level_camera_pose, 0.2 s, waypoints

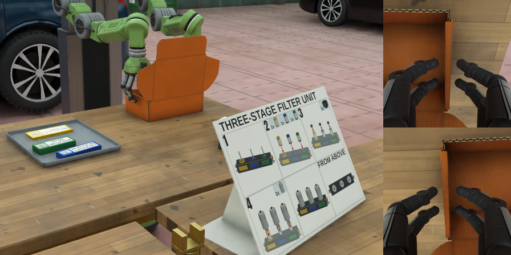R -177 527 1810, 1 100 0, 81 0 59, 28, tips 18 -22 147, 18 22 146, -18 22 146, -18 -22 146. L 11 527 1948, 1 100 0, 81 0 59, 27, tips 19 22 146, 18 -21 146, -18 -22 146, -18 22 146. Base. Camera 602, 1 33 94, 100 -3 0
R456632703501600500581500559028t500500500i500500500m500500500r500500500 L503632737501600500581500559027t500500500i500500500m500500500r500500500 B500500500

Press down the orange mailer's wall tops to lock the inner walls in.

R456629703501600500581500559029t500501500 L503629737501600500581500559028
